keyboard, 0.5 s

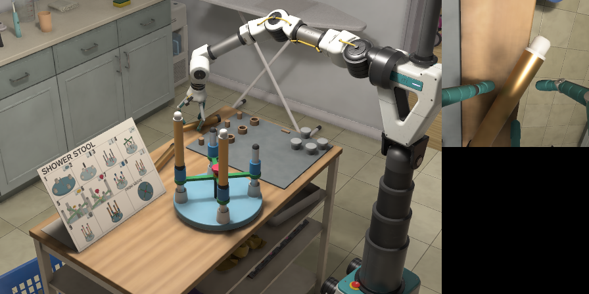R -112 1359 2327, -11 97 22, -48 -24 84, 69, tips 0 -41 200, 36 20 200, -36 21 200. Base. Camera 1383, 0 54 84, 100 0 0

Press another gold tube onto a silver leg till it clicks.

> f1 x19 thumb 0 11 0 index -10 -6 0 middle 10 -6 0
